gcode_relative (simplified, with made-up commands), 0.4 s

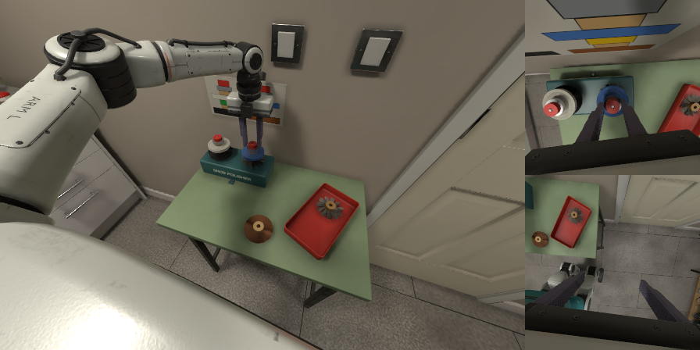R 320 -312 373, 0 0 -100, 0 -100 0, 128. L 595 253 162, 0 0 -100, 15 -99 0, 40. Base. Head 22 48. Camera 143 30 546, 62 25 -74, 38 -93 0

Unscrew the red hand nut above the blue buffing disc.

T2 G91 G1 X0.0 Y-0.1 Z0.2 A0.1 B-0.2 C-43.5 S39.7
